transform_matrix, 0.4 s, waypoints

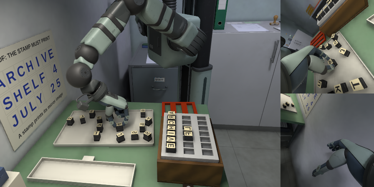R 282 -140 251, 0 0 -100, 100 0 0, 81, tips 13 -10 103, 18 89 104, 3 90 105, -11 90 102. L 429 368 29, 1 0 -100, 99 -15 1, 7, tips 13 -25 103, 13 -53 105, 5 -37 61, -8 -34 54. Base. Camera 547 906 425, -30 -83 -47, -93 37 -5
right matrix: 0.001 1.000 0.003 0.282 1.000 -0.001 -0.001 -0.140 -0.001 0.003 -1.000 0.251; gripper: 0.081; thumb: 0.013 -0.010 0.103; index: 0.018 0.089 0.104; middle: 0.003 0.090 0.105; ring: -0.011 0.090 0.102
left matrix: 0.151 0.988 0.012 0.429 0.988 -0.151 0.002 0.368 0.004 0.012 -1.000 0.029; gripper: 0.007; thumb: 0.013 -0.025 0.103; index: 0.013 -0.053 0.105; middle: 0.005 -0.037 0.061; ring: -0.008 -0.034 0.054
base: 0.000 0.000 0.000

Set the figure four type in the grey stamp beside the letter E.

right matrix: 0.001 1.000 0.002 0.282 1.000 -0.001 -0.002 -0.140 -0.002 0.002 -1.000 0.251
left matrix: 0.151 0.988 0.012 0.429 0.988 -0.151 0.001 0.368 0.003 0.011 -1.000 0.035; gripper: 0.000; thumb: 0.013 -0.034 0.102; index: 0.014 -0.044 0.103; middle: 0.005 -0.037 0.056; ring: -0.008 -0.034 0.050
